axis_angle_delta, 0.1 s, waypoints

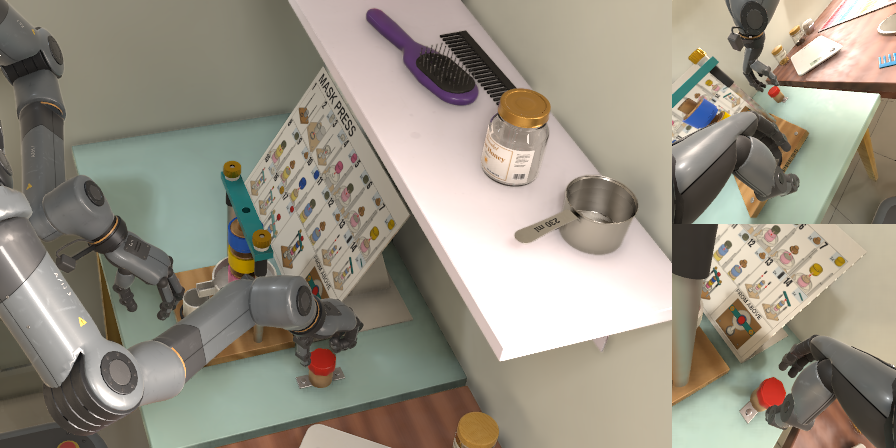R 561 -209 68, 0 0 -100, 94 34 0, 54, tips 16 11 123, 27 82 125, 6 82 124, -13 40 67. L 307 -59 81, -1 0 -100, -91 42 1, 34, tips 17 -21 124, 26 -72 125, 6 -72 125, -13 -40 66. Base. Camera 139 -1202 1350, 29 67 -68, 94 -32 8

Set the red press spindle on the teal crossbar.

right position: 0.0 0.1 -2.5; rotation: 0.36 0.09 -0.93 0.4; gripper: 5.4; thumb: 0.0 0.0 0.0; index: 0.0 0.0 0.0; ring: 0.0 0.0 0.0
left position: 0.0 0.0 0.0; rotation: 0.04 -0.07 -1.00 0.6; gripper: 3.4; thumb: 0.0 0.0 0.0; index: 0.0 0.0 0.0; middle: 0.0 -0.1 0.0; ring: 0.0 0.0 0.0
base: 0.0 0.0 0.0
